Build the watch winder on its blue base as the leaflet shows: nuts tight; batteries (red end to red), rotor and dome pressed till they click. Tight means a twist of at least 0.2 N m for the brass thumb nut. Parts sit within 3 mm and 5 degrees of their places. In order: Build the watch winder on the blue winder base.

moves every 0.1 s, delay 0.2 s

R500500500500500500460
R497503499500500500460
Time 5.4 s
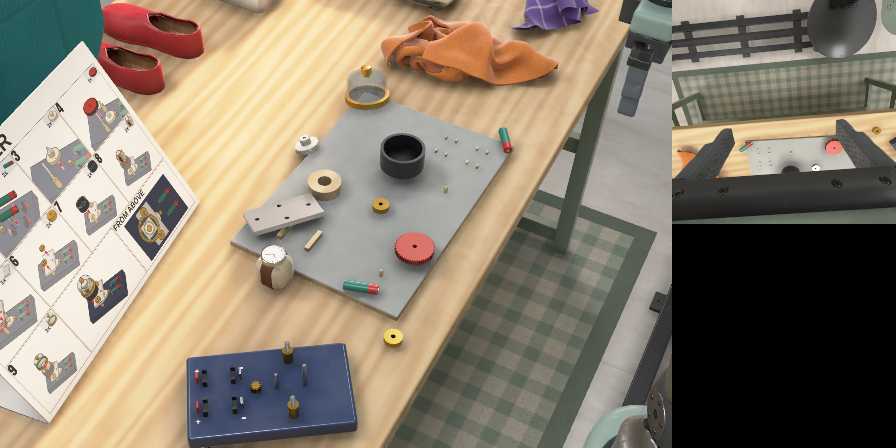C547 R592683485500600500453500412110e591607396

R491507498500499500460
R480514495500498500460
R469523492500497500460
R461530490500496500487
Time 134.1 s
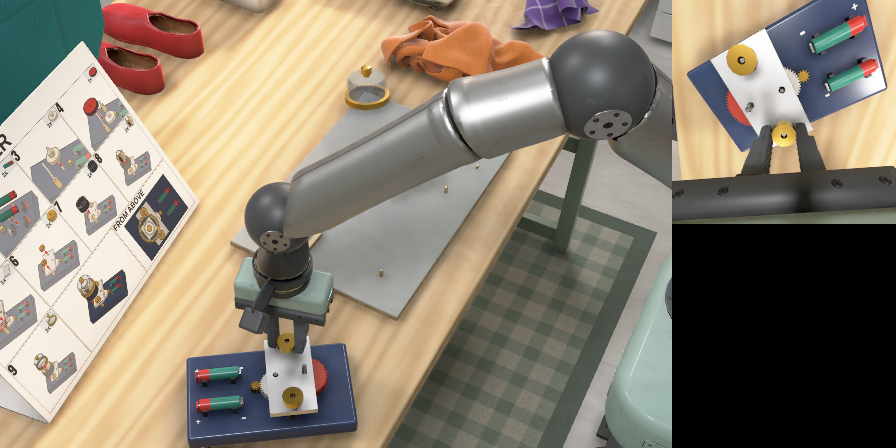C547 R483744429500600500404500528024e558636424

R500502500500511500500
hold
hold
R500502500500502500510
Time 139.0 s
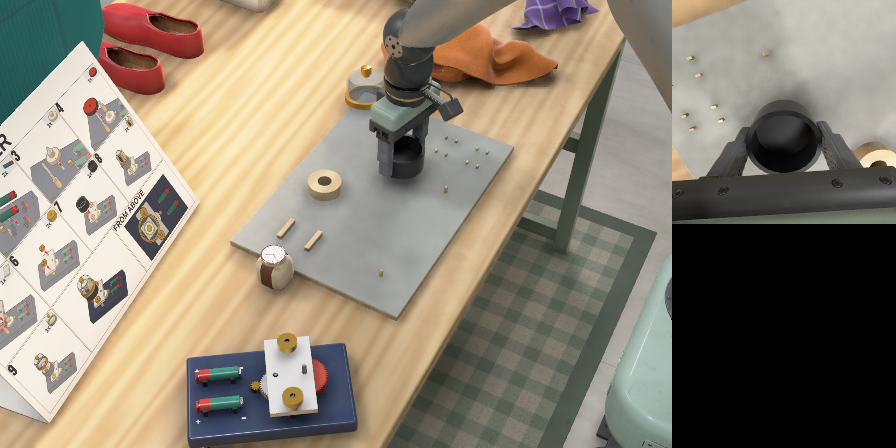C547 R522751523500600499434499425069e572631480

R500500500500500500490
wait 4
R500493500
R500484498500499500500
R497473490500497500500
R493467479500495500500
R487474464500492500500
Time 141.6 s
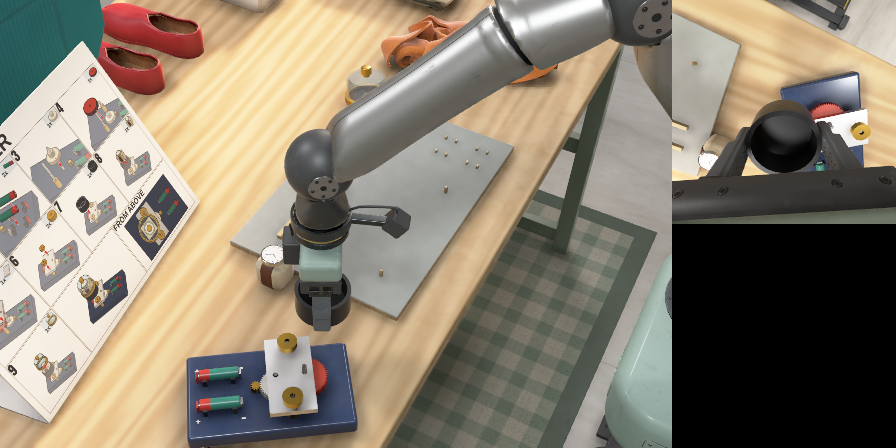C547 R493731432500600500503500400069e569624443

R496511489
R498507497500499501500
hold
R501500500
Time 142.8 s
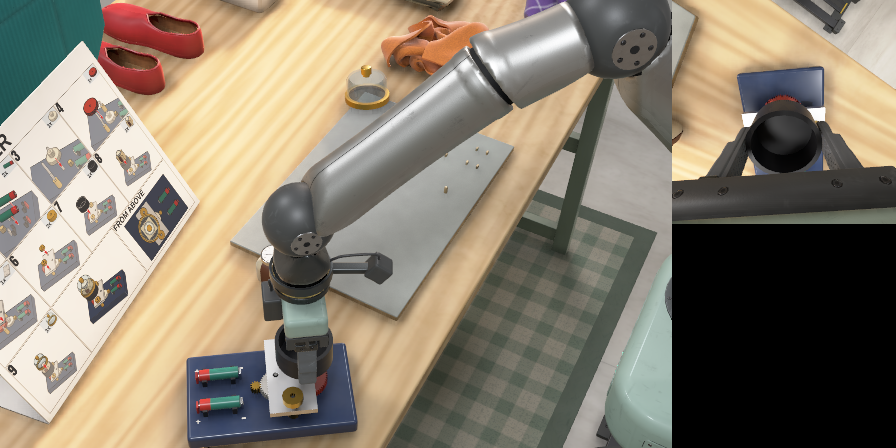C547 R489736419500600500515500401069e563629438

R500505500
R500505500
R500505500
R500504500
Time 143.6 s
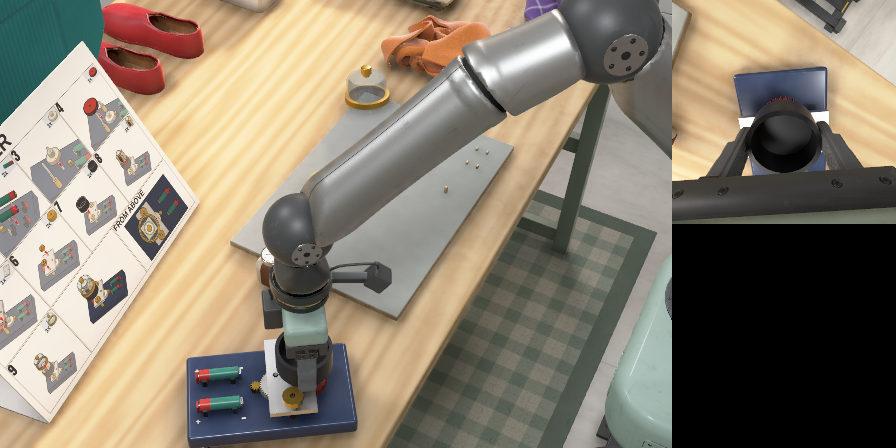C547 R489739419500600500515500401069e562630438

hold
R500505500
R500508500
R500510500
R500511500
R500512500
hold
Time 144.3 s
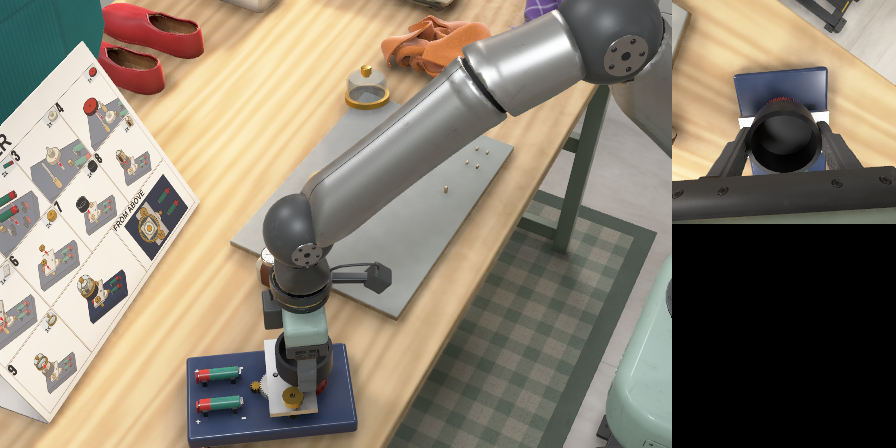C547 R489739419500600500515500401069e561630438

R500512500
R500513500
hold
hold
R500499500
R500497500
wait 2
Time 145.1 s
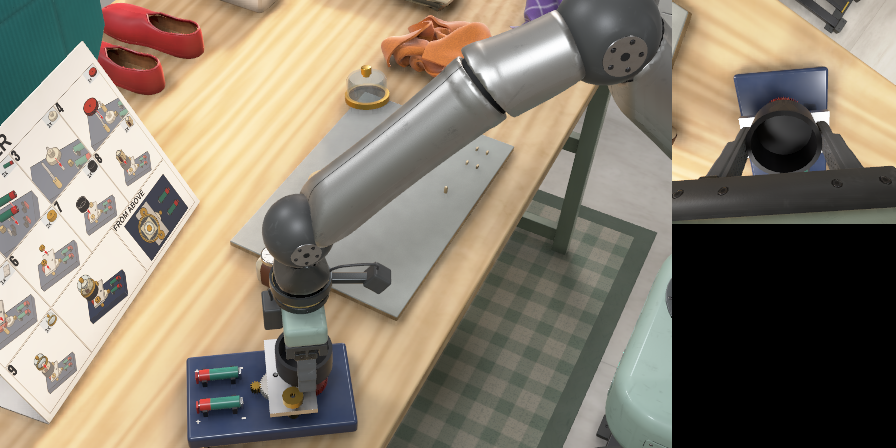C547 R489739419500600500515500401069e562630438

hold
R500500500
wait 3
R500500500500500500510
R500500500500500500509
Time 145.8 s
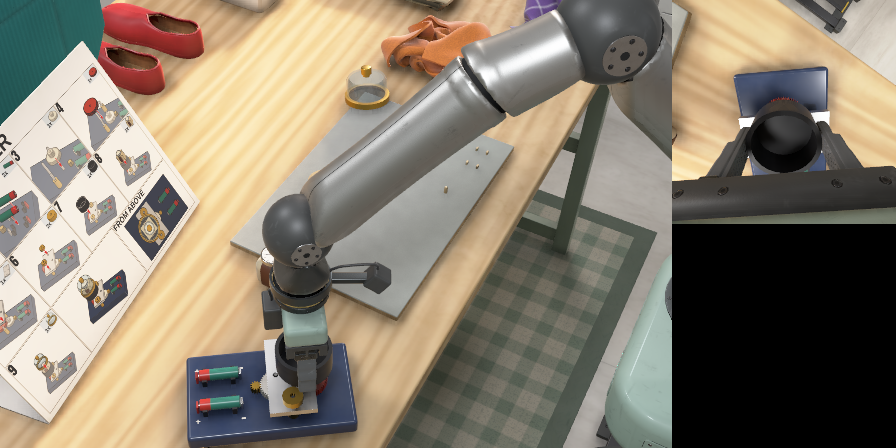C547 R489739419500600500515500401069e562630438

hold
hold
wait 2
R501493500
R501484500
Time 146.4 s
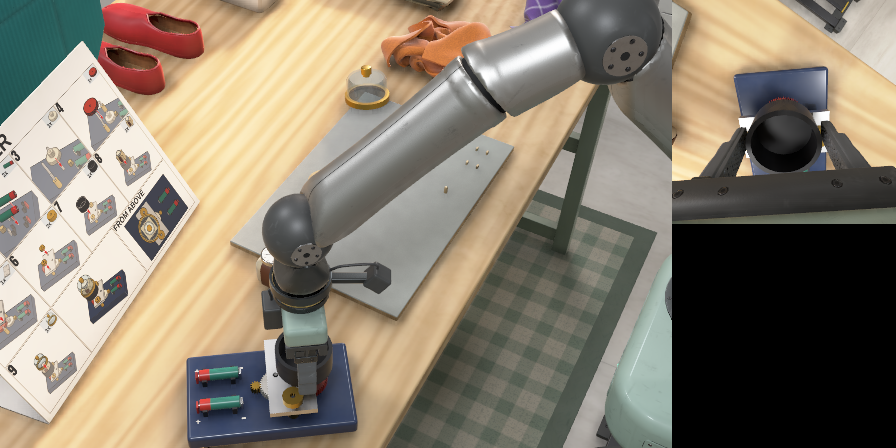C547 R489739419500600500515500401078e562630438

R500472501
R498464505500497500500
R495471519500489500500
R492485533500482499480
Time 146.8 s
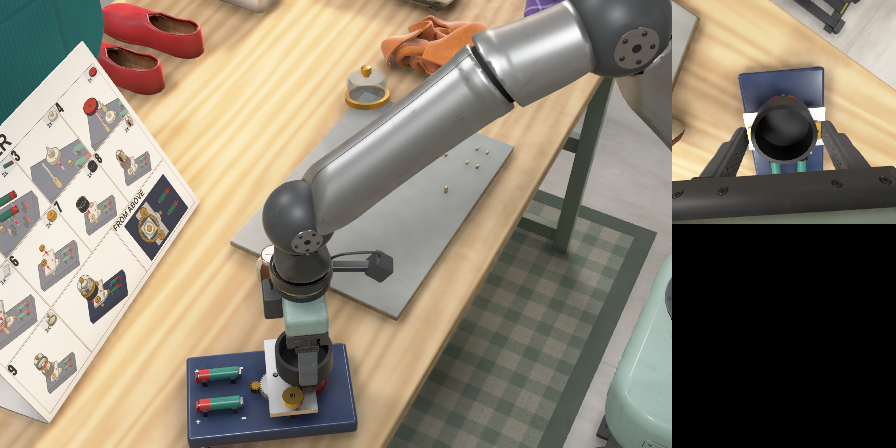C547 R489732419500600500515500401078e565628438

R489501544501476499500
R488512548501473499500
R487516551500472499500
R488516551500472500500
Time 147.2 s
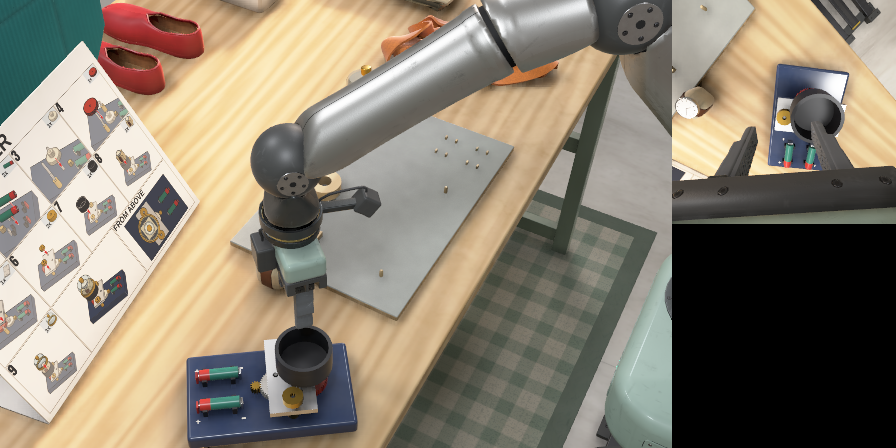C547 R485725432500600501539500408058e565627446

R489515548501473500500
R489513543501475500500
R491512536500479499500
R494510528500484499500
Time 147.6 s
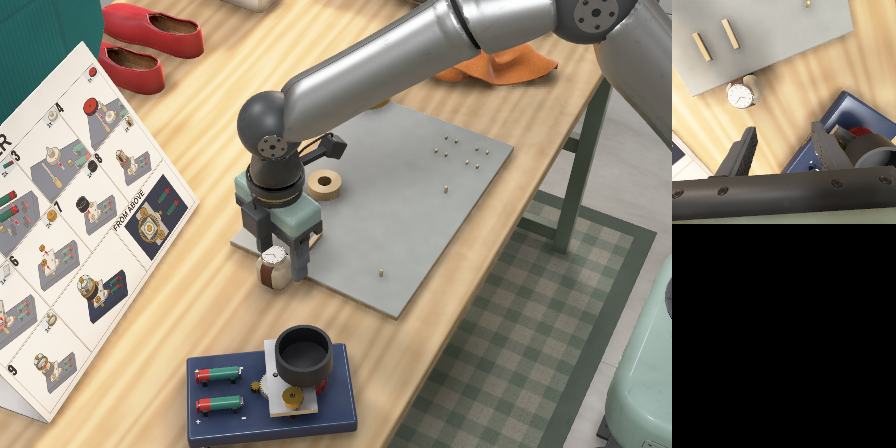C547 R480732454501600501574500433058e560633458

R496511517500491500500
R498511507500496501500
R499507502
hold
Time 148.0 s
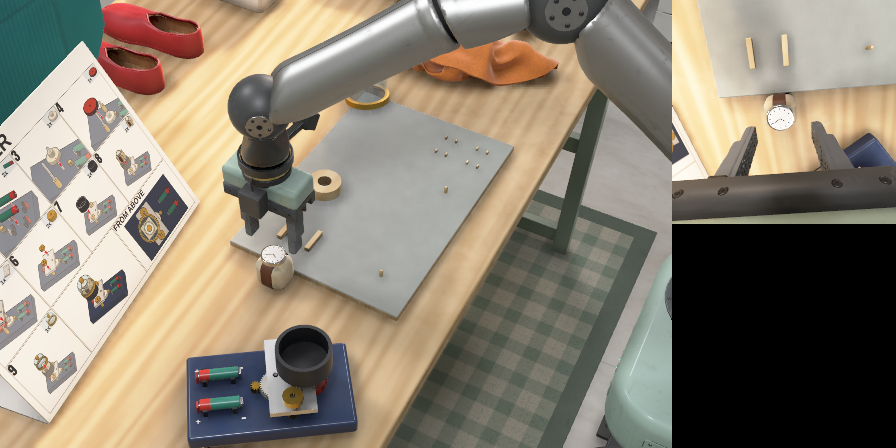C547 R476737467502600502588499453058e557639466

R500500500
hold
R500501500
R500503500501501500500
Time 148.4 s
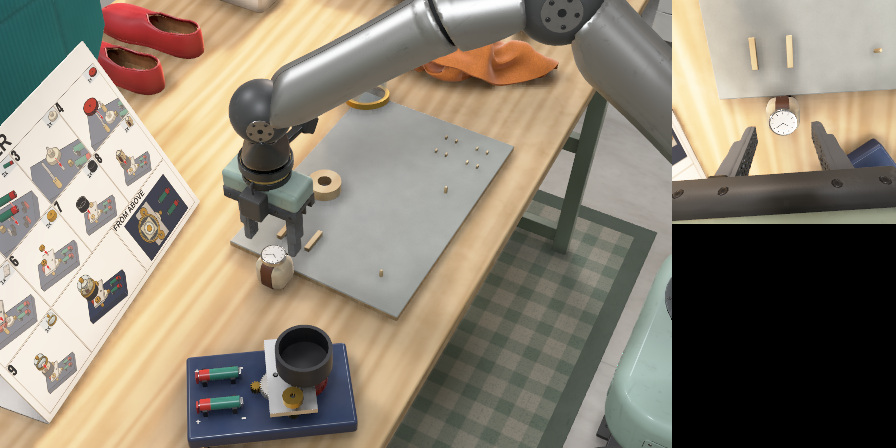C547 R476739467501600502589500454058e556639466

R500507501501502500500
R499514501500502500500
R499519501500502500500
R500520500
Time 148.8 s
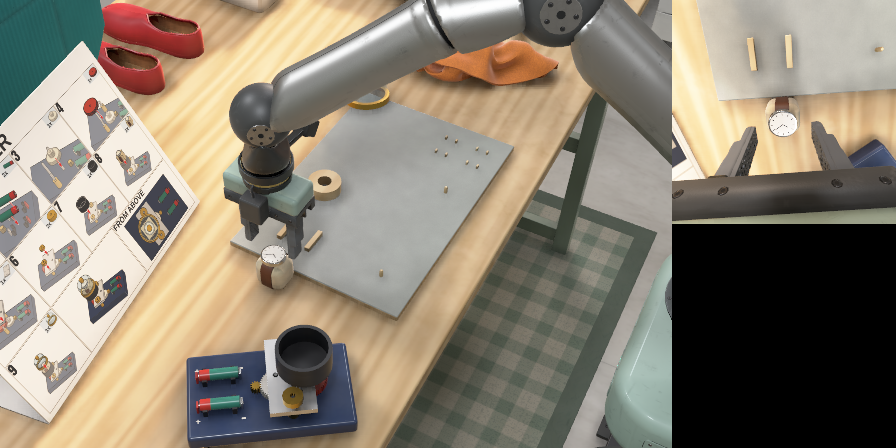C547 R476740467501600503588500452058e556640466

R500517500
R500513500
R500509499
R501504499
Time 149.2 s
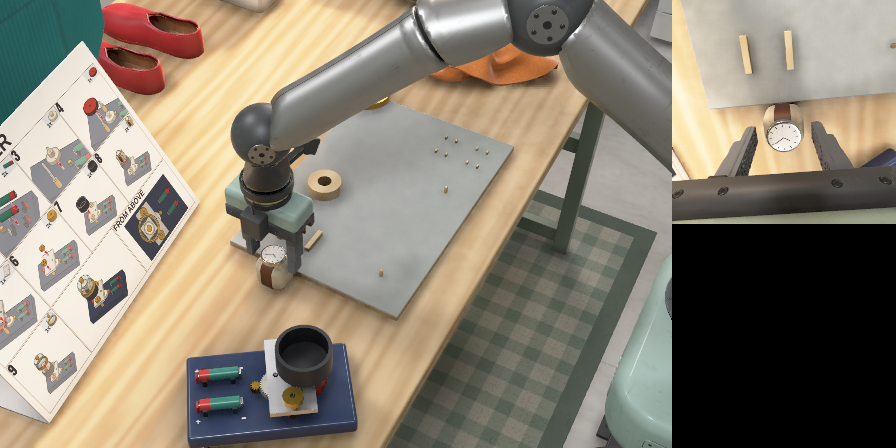C547 R476748468501600503587500451058e553643466

R500501500
hold
R500500500500500500460
R500500500500500500460
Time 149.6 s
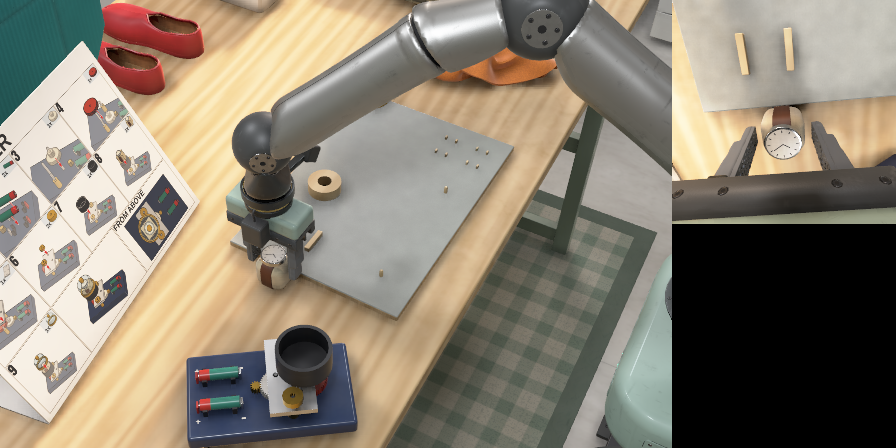C547 R476751467501600503587500451058e552644466

R500500500500500500460
R500500500500500500490
R500500500500500500490
R500500500500500500490
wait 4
R500494500
R500486500
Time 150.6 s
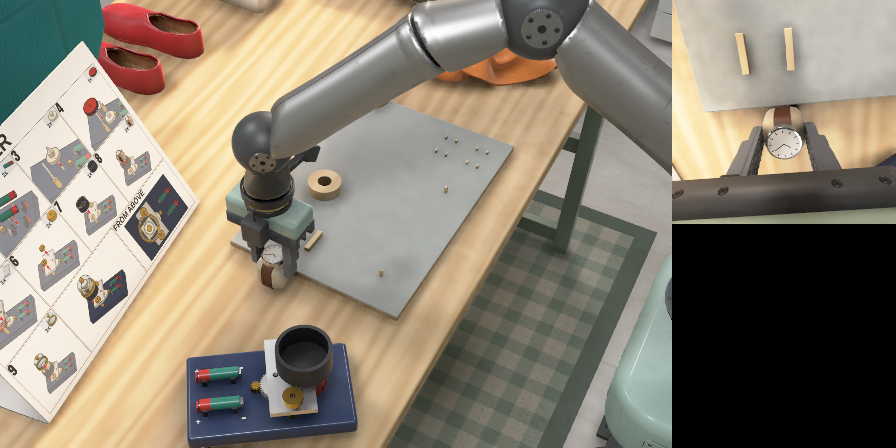C547 R476751468501600502587500451043e552644466

R500473499
R501463496500499500500
R504458485500494500500
R507459472500489500500
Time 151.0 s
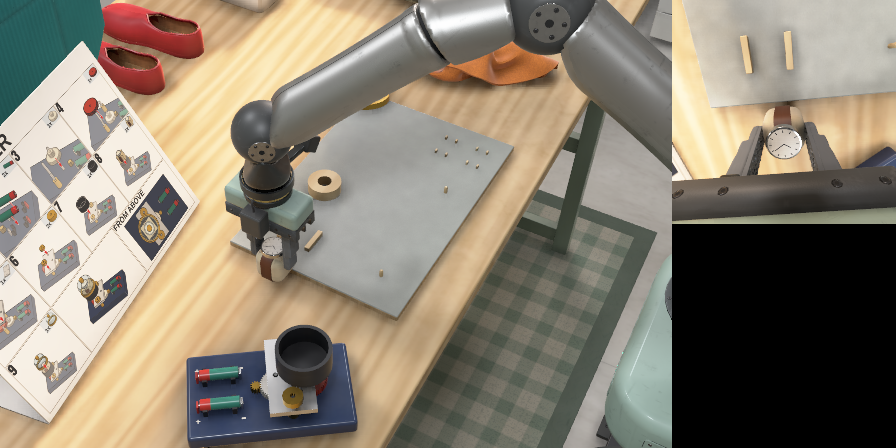C547 R476744467501600502587500451043e554642466

R510468459500484499500
R511477452499481499500
R512481450499481500500
R513481449499480500500
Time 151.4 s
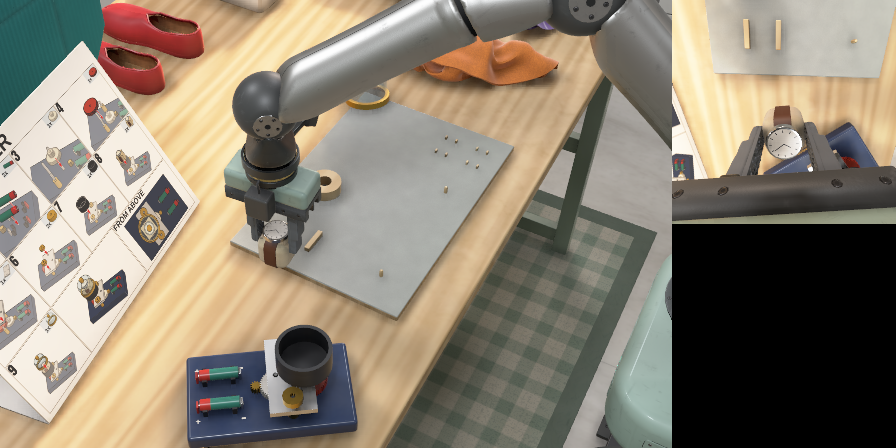C547 R479727456501600503594500465043e561633461

R513481449499480500500
R511484450499481500500
R510495458499484500500
R508507468499487500500
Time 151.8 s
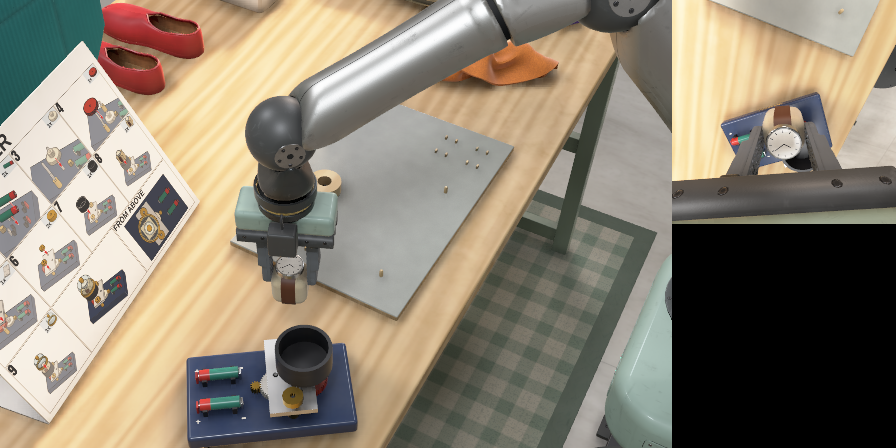C547 R485719433500600501600500495043e566627454

R504514482499493500500
R501513494
R500507500500500500500
hold
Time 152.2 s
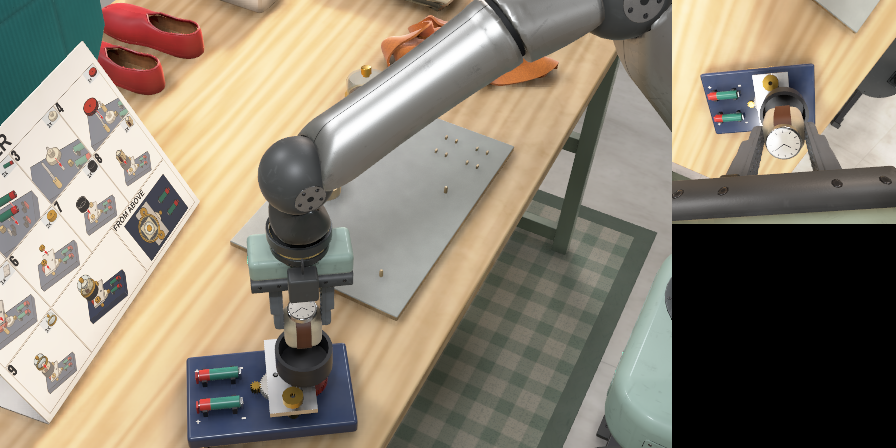C547 R489720419500600500599500514043e566626450

hold
hold
R500501500
R500504500
R501505501
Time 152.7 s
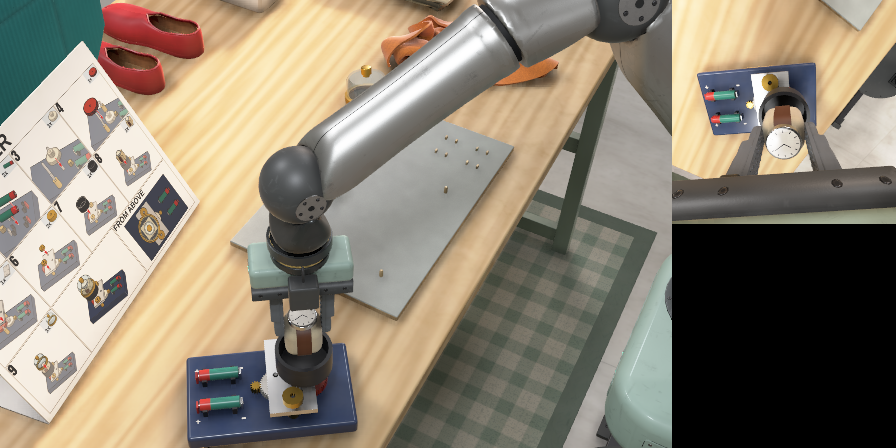C547 R489722419500600500599500514043e565627450

R501505501
R500505500
R500506500
R500505500
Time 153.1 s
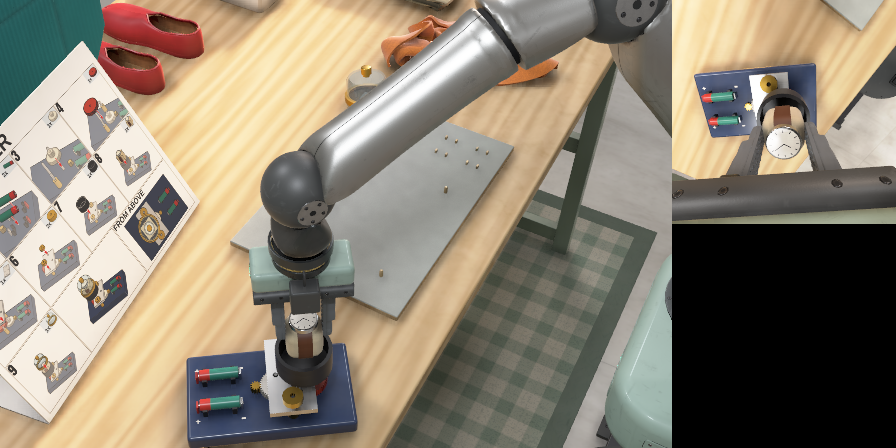C547 R489725419500600500599500514043e565627450

R500504500
R500505499
R500505500
R500505500
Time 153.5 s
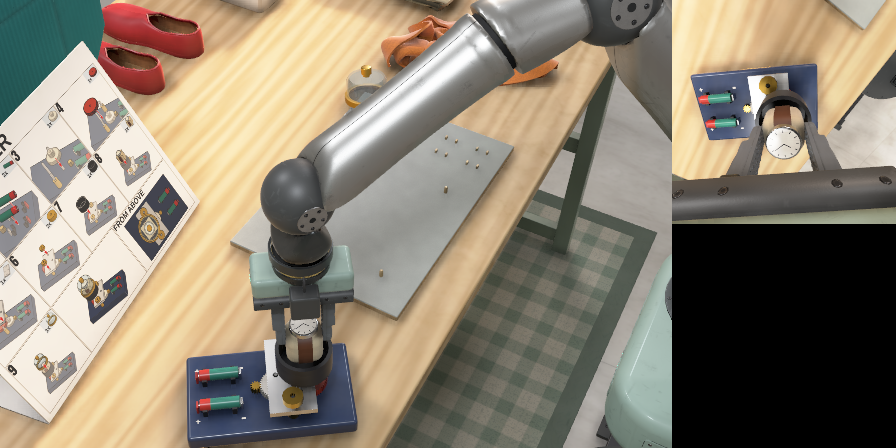C547 R489727419500600500599500514043e564628450

R500505500
R500505500
R500505500
R500505500
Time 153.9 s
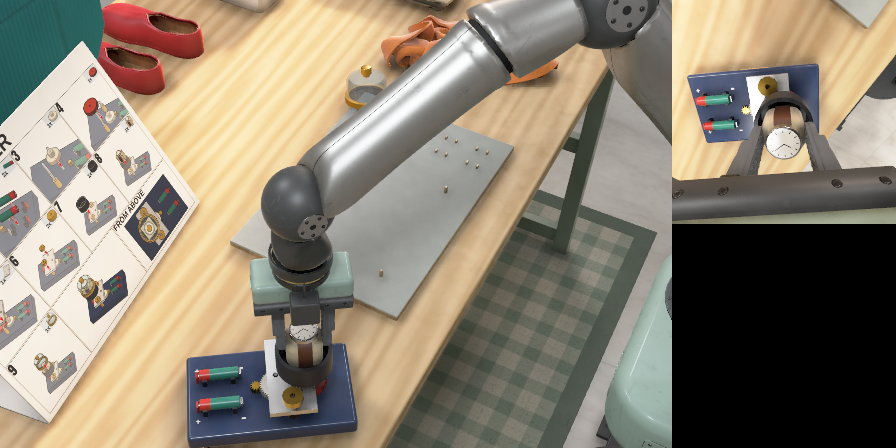C547 R489729419500600500599500514043e563629450

R500504500
R500503500
hold
hold
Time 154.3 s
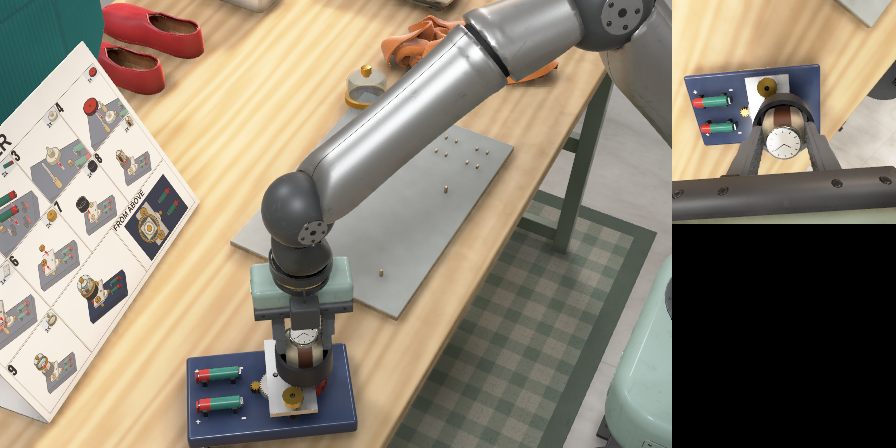C547 R489731419500600500599500514043e562630450

R500501500500499500510
hold
hold
hold
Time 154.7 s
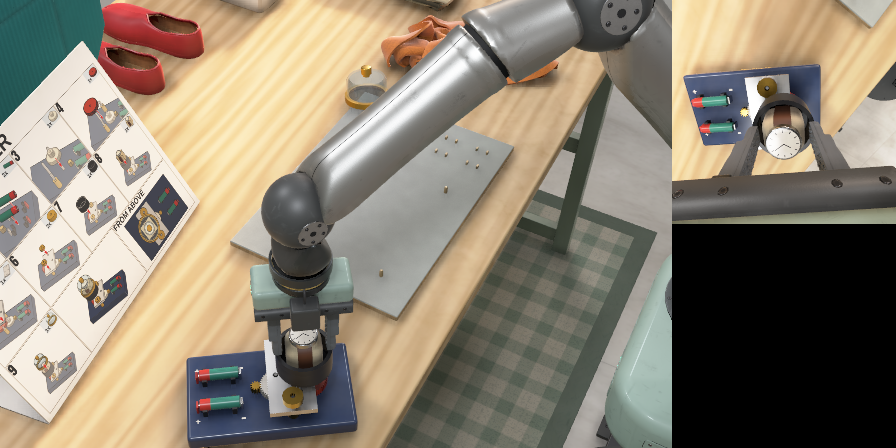C547 R489732419500600500599500515053e562630450

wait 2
R500492500
R501483501500501500500
R502472510500505500500
R503467522499510500478
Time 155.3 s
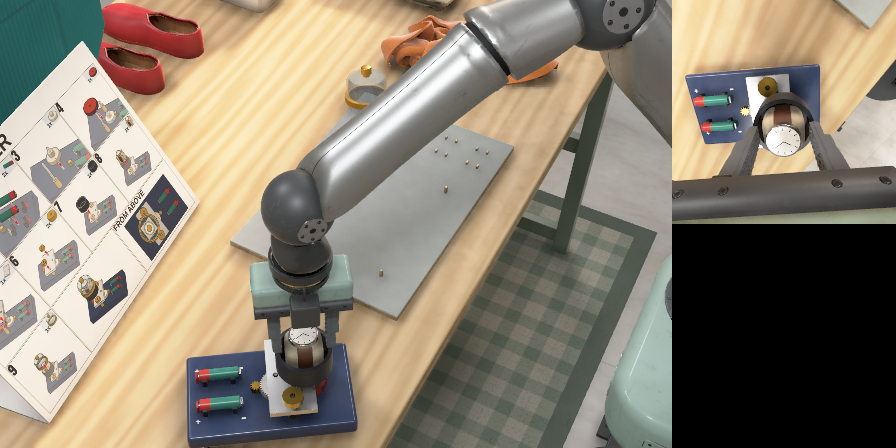C547 R489729419500600500599500515053e563629450

R505479539499517500500
R507496553499524500500
R508505560499527500500
R510507562498527501500
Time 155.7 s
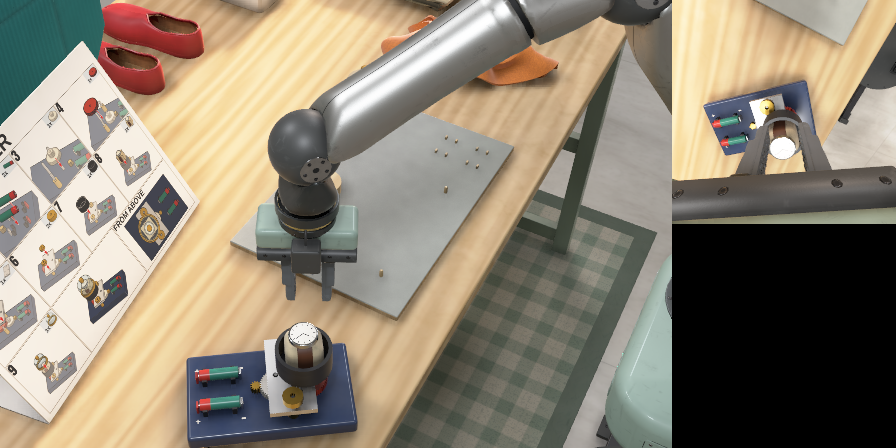C547 R490719432499600500600501495031e570624453

R509508561498527501500
R509508561499527500500
R509507561499527499500
R509507561498527499500
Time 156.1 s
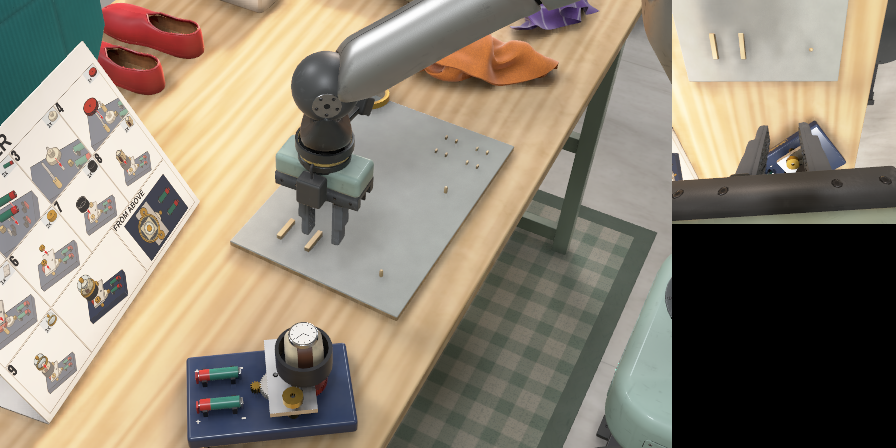C547 R494722459498600497589501454031e575622461

R508508561498527500500
R509508560499527500500
R509507560499527499500
R509507561498527499500
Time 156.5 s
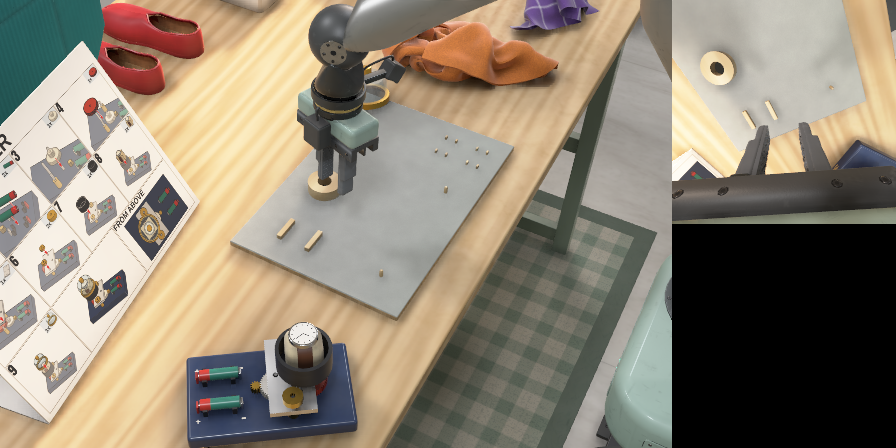C547 R497726487497600495562498422031e576623470

R509508562498527500500
R509507561499527499500
R508507560499527499500
R509508560498527499500
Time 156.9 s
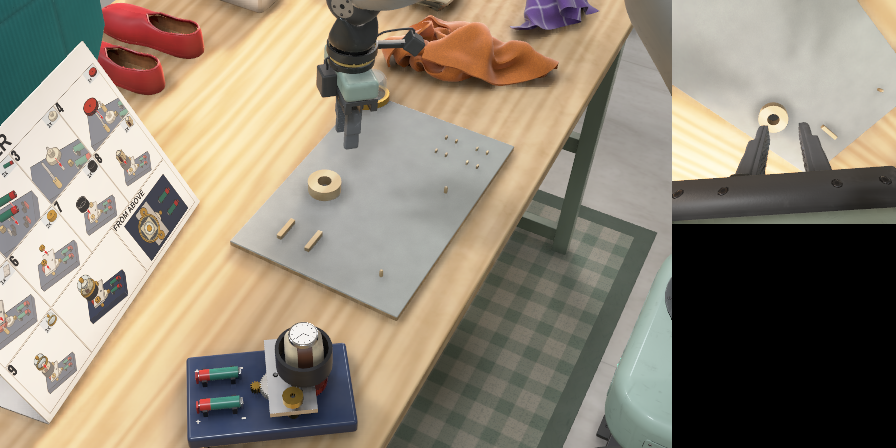C547 R501729514496600494525495403031e575628480

R510508561498527499500
R509508561498527499500
R508507560498526499500
R508507559498526499500
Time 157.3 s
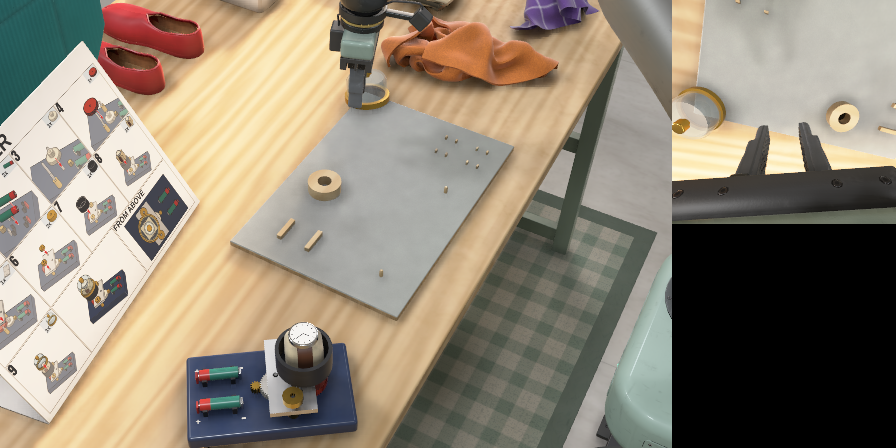C547 R504732541496600492483492402031e572638491

R507507552498523499500
R506506542499519499500
R504504529500513499500
R503502518500508500500
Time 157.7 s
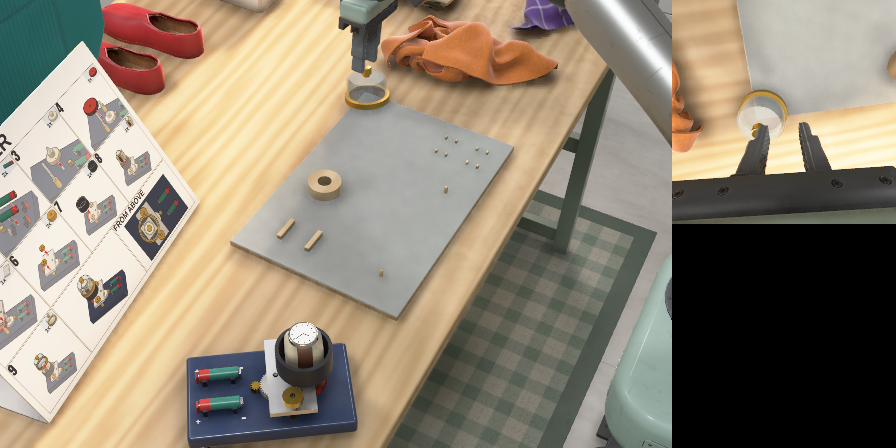C547 R507735565495599491448489415031e569653504

R501501508
hold
hold
R500500500
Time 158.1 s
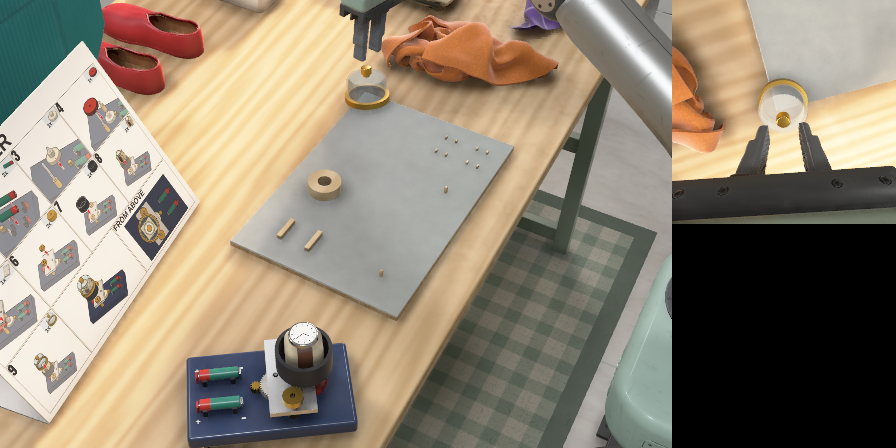C547 R508736572494599491439489421031e569661509

R500501500
R500505500
R501510499
R500516499499500499500
R499520499
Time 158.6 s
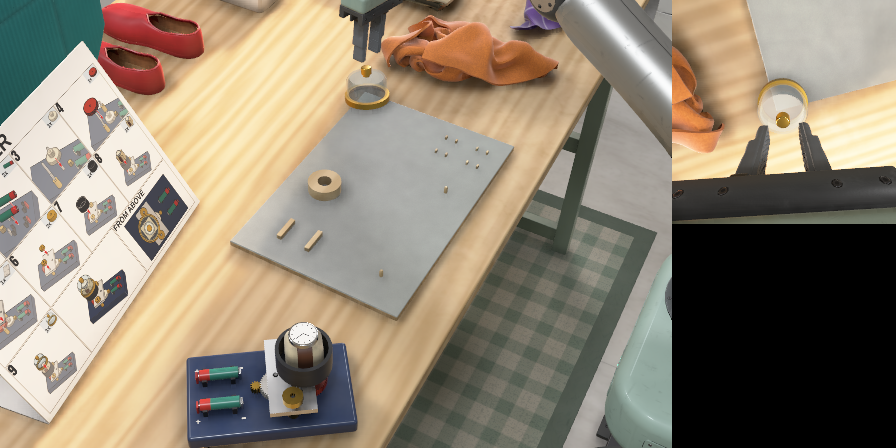C547 R508737572494599491440489421031e569661509

R499518499500500500500
R500511498
hold
hold
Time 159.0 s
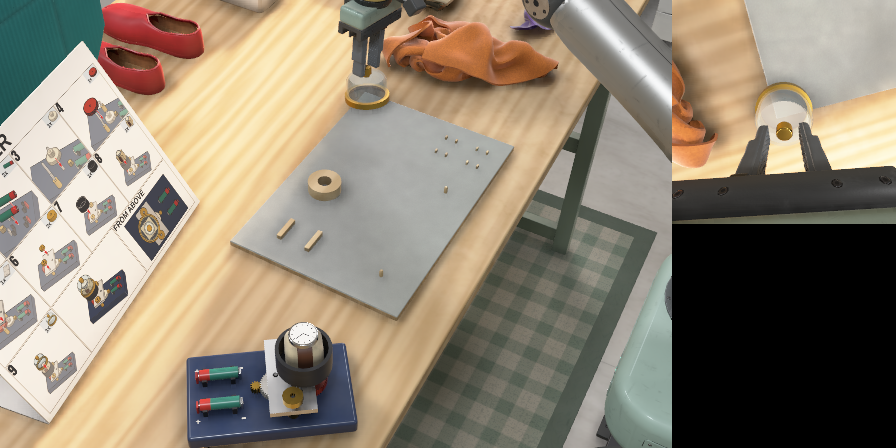C547 R508744572495599490440489421031e568664510

R500500500500500500469
hold
hold
hold
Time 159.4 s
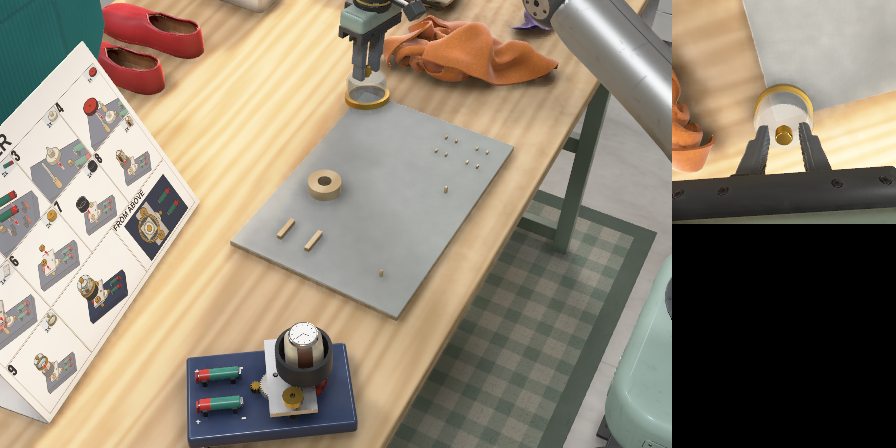C547 R508746571494599491440489421025e568665510

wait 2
R500493500
R500483499
R499468492500499500500
R497460481501497501500
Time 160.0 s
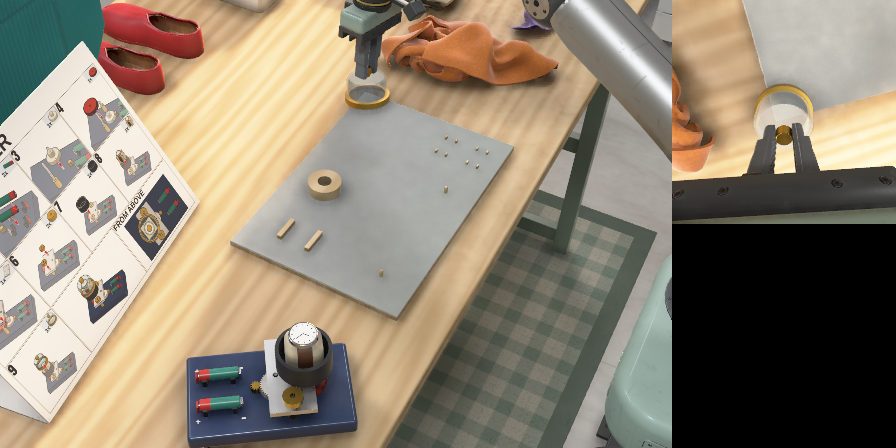C547 R508745571495599490440489421017e568664510

R494466463501494501500
R492477448501492501500
R491485440501492501500
R491488438501491501500
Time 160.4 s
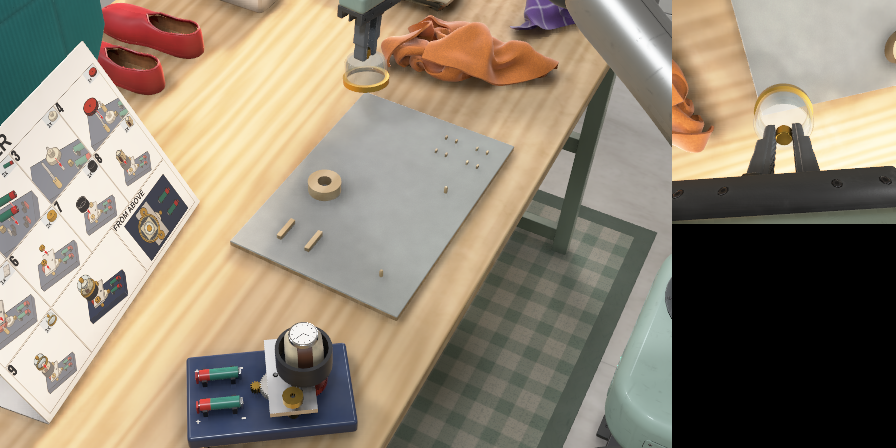C547 R507730562494599491444489418017e570651502

R491490439501491501500
R491490440501491501500
R491489439501491502500
R491489439501491502500
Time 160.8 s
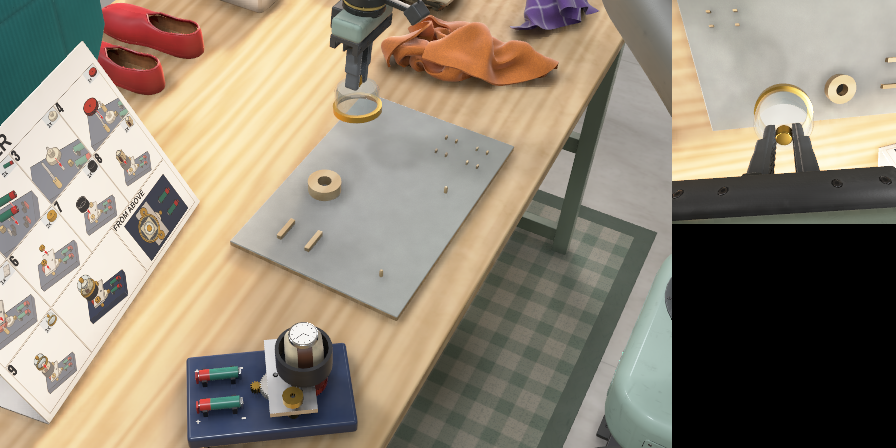C547 R503725535493599493455490411017e573634487

R492489439501491501500
R491490439501491501500
R491490439502491501500
R491489439502490501500
